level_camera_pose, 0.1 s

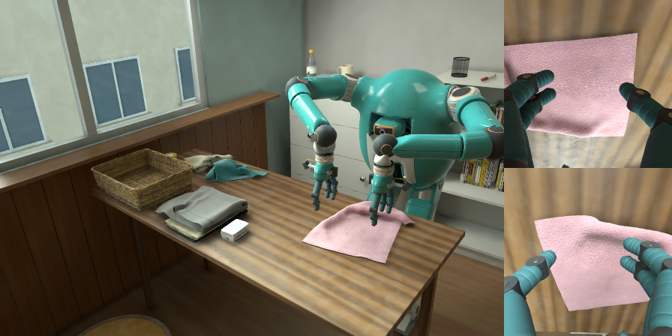R 206 677 1238, -1 100 0, 61 1 79, 76, tips 0 -46 146, 12 48 147, -12 46 147. L 368 680 1131, 0 100 0, -60 0 -80, 74, tips 0 45 145, 12 -46 146, -12 -46 147. Base. Camera 1557, -2 40 92, 100 6 0
R551669559499600500561501579076t500500500i500500500m500500500 L592670533500600500440500420074t500500500i500500500m500500500 B500500500

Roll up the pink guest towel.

R548676553499600500557501582074t500498500i500500499m500499500 L590676526499600499443499418070t500501500i500502500m500502500
